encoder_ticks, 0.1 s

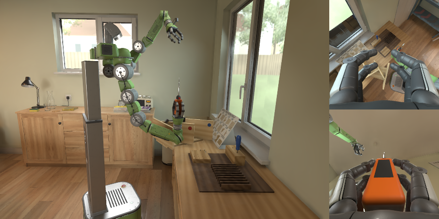R joints 36 14 -5 65 -128 -136 -17, 391 -434 1146, 0 -2 100, -26 -97 -2, 35, tips 18 -25 145, 18 25 145, -18 25 146, -18 -25 146. L joints -35 110 25 12 84 -145 125, 499 -225 1585, 17 -61 -77, -97 -26 0, 30, tips 18 23 147, 18 -23 146, -18 -23 146, -18 23 146. Torso joints 760. Base. Camera -276 -1510 1362, 45 87 -20, 89 -46 1
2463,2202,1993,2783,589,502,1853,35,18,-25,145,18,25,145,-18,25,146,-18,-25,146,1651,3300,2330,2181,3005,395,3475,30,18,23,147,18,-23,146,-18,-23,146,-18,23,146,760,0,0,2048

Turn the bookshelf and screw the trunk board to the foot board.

2461,2195,1996,2792,581,510,1844,20,18,11,127,18,-25,111,-18,-26,112,-18,25,115,1655,3293,2347,2174,3013,390,3479,31,18,23,146,18,-24,146,-18,-23,146,-18,23,146,760,-4,29,1991
